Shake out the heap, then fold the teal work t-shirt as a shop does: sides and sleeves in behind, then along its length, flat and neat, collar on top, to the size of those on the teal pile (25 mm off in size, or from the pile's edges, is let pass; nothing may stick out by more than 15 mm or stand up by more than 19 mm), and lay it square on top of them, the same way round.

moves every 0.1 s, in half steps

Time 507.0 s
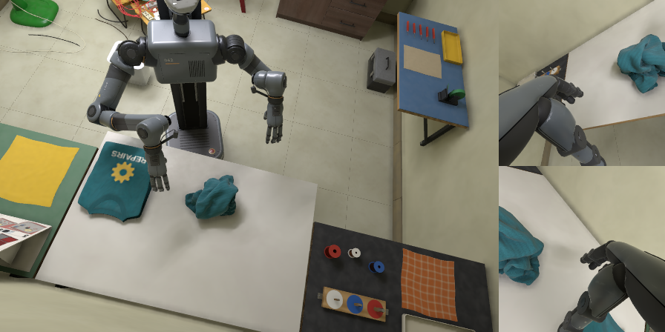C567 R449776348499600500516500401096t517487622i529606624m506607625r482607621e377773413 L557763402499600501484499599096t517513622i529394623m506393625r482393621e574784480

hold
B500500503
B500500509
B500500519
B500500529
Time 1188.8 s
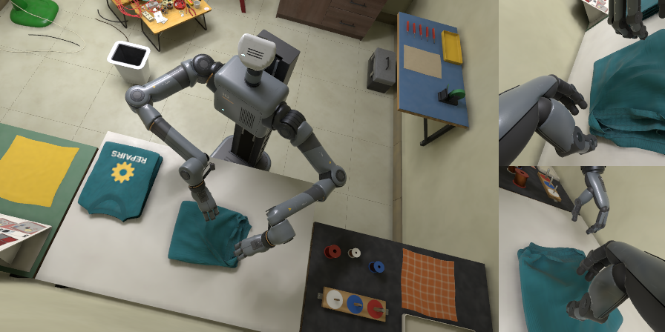C567 R495794319505599490547489412046t517515623i526578625m506578624r485578621e423740414 L537796280493600494592509537045t517484623i526422625m506422624r485422621e627765350

R417496513501520502500 L508496523503486505500
R443498510500514500500 L507500517502490503500e515496519
R472500504 L505500509
L501500502
R499502498
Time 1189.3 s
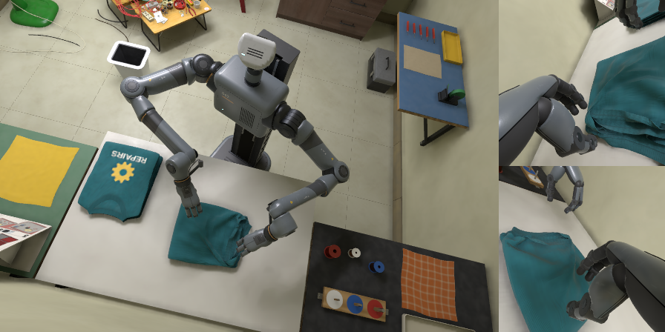C567 R481794322504599490537489408046t517515623i526578625m506578624r485578621e418740422 L538795284490599495589511545045t517484623i526422625m506422624r485422621e631765354

hold
hold
hold
L498500501 B500500501
R503500501 L496500500 B500500503
R504500500 L494500501 B500500506
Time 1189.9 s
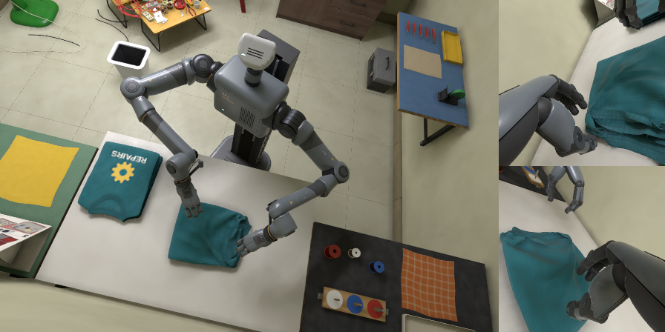C567 R482794321504599490538489408046t517515623i526578625m506578624r485578621e418740422 L538795284491599495589511545045t517484623i526422625m506422624r485422621e631765354

R507500496501498502500 L494500501 B500500509
R509500495 L491500501500502500500 B500500511
R511500496500498500500 L486500499 B500500513
R510500497 L479500500501504502500 B500500515
R507498496500498500500 L475500501500506500500 B500500517
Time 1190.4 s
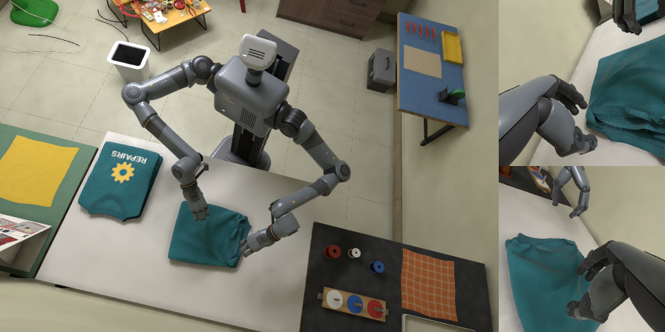C567 R489794318504599491543490410046t517515623i526578625m506578624r485578621e420740415 L541795284491599495588511547045t517484623i526422625m506422624r485422621e633765356

R507498496500498500500 L470498501500506500500 B500500519
R508500498 L468500500500506500500 B500500520
R508500498500498500500 L462500499500506500500 B500500521
L458500499500506500500 B500500522
R504500500 L456500500500508500500 B500500523
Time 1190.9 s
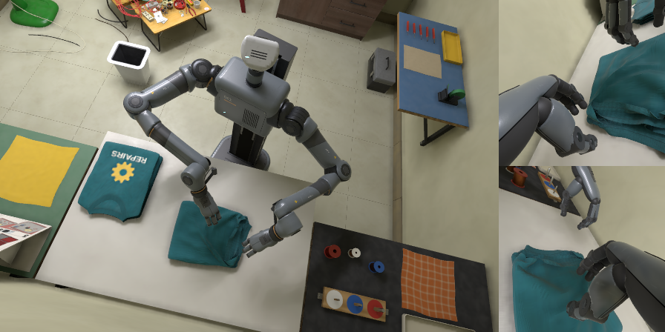C567 R501794314505599491551490415046t517515623i526578625m506578624r485578621e424740404 L544795284491599495587510549045t517484623i526422625m506422624r485422621e634766357

R504500500 L456500500500508500500 B500500523
L454500501499508503500 B500500523
L453500502499508503500 B500500522
L452498500500508500500 B500500522
R498500501 L453498499500508500500 B500500521
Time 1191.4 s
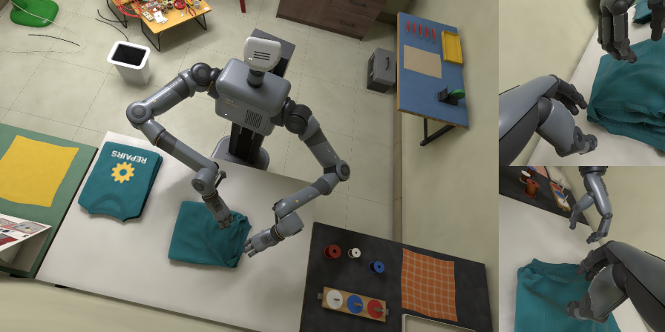C567 R512794311506599492558490419046t517515623i526578625m506578624r485578621e428740394 L545795284491599495586511549045t517484623i526422625m506422624r485422621e634768358

R496500500 L453500499500508500500 B500500520
R494500501 L456500500500508500500 B500500518
R495500503 L459500501500508500500 B500500516
R495500503500502500500 L462500501500508500500 B500500515
R492500502 L465498499498506501500 B500500513
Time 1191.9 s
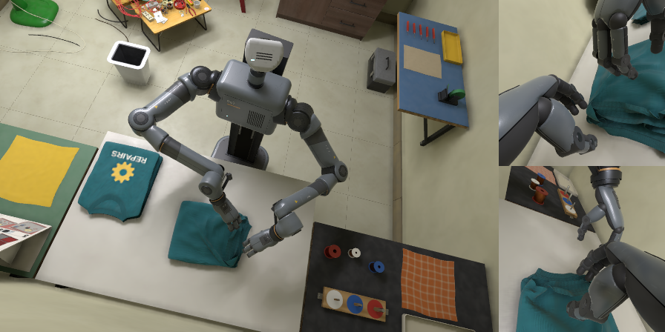C567 R521794309506599492563490423046t517515623i526578625m506578624r485578621e431740387 L544795284491599495587510548045t517484623i526422625m506422624r485422621e632770357

R491500501500502500500 L469498499498506501500 B500500510
R491498501 L473500502500506500500 B500500507
R489498502500502500500 L477500500500504500500 B500500505
R488500503 L481500499500502500500
R489500502500502500500 L487500501500502500500
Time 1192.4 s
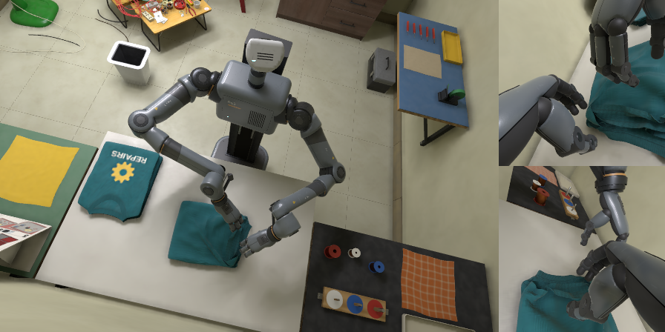C567 R522794309506599492564490424046t517515623i526578625m506578624r485578621e431740385 L541795284491599495588511547045t517484623i526422625m506422624r485422621e630771356

R492500502 L491500501
R494500501500502500500 L494498501500502500500
hold
hold
hold
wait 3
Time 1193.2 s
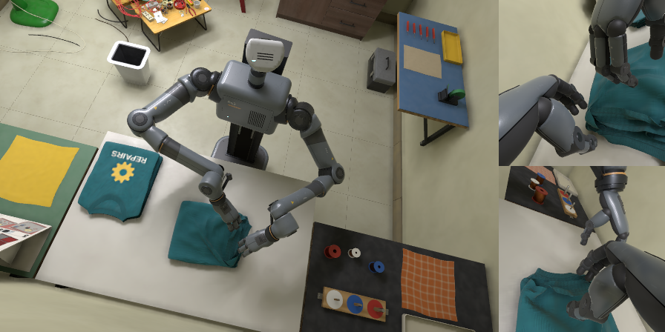C567 R520794309506599492563490423046t517515623i526578625m506578624r485578621e430740386 L539795284491599495588510546045t517484623i526422625m506422624r485422621e629771356

hold
R500500500500502500500t500501500 Lt500499500r500501499
R503500501500508500500t500503500i500499500r500497500 L498500497500504500500t500497500i500501500r500503499
R506502503500516500500t501514498i499493499m500497499 L497500490497508499500t501487498i499507499m500503499r500503500
R509504504500526500500t500502500i500499500m500499500 L494500485496510498500t500498500i500501500m500501500
R515504505503532501500t501512498i499493499m500496500 L493502483496512498500t500489498i500506499m500504499
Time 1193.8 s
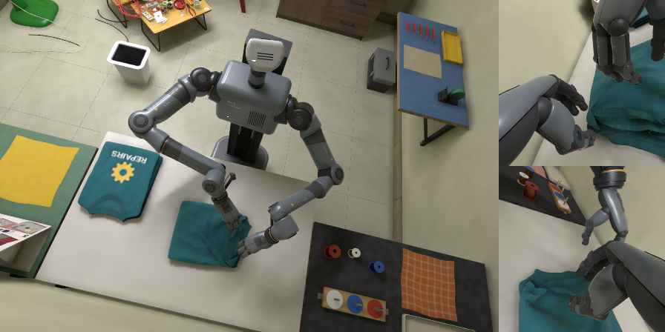C567 R521794309505599492556490418035t517523623i526574624m506576624r485576621e431743386 L539795282491599494590511542035t517477623i526426624m506424624r485425621e627770354

R515504505503534501500t500495501i500501501m500499501 L493502483497514499500t499505501i500499501m500501501
R515504505500534500500 L493502483497514499500
R514504504500534500500 L493502483496514498500
R514506504500534500500i500501500 L493504483496514498500i500499500
R512508505502536499500e527510480 L491506484496514498500
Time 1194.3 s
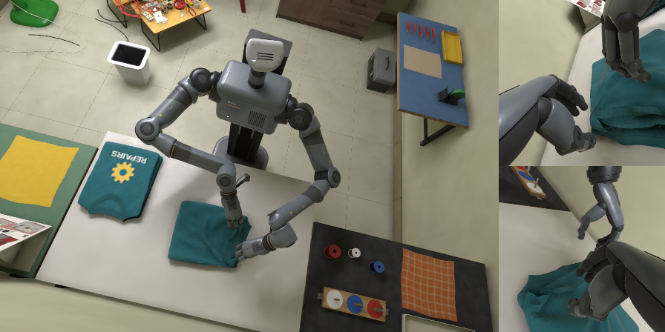C567 R525795311502600491523491403039t517519623i526574625m506575625r485575621e437748381 L537796277492599492596510528039t516481624i526425625m506425625r485425621e622769350

R512508505503536501500 L492506486496516498500
R512508505501534502500 L492506486496516500500
R515508505501534502500 L490506487496514500500
R514508504503534501500 L491506489496514498500
R514508504502534499500 L492506491496514498500
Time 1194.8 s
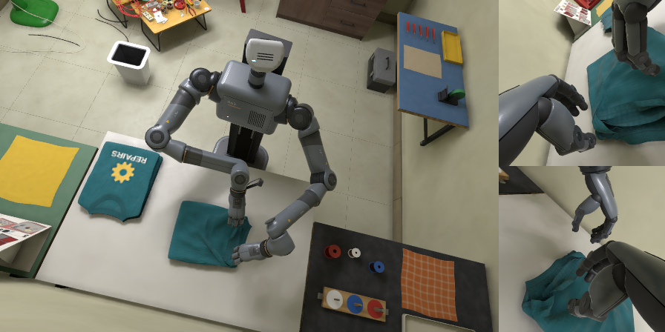C567 R528798312500600492493492401039t517519623i526574625m506575625r485575621e446751375 L534798274492599490598509515040t516481624i526425625m506425625r485425621e617768346

R514510504500534500500 L492508491496512498500
R514510504499534498500 L492508491496512498500
R514510504500534496500e540514486 L492508491498512497500
R514512504500534496500e539510487 L492510491498510497500
R514514504499534498500 L491512492497510499500
